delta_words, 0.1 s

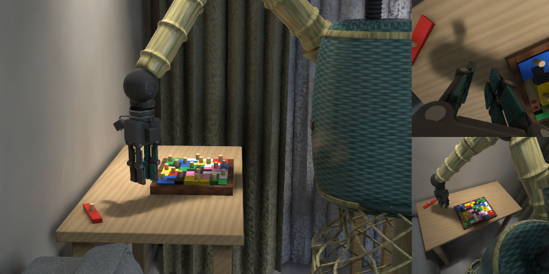R -160 426 1443, 1 100 0, 72 -1 70, 28. Camera 502, 0 22 98, 100 0 0

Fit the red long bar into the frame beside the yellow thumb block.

R left 49 down 1 near 40 tipnear 1 cw 9 tipleft 1
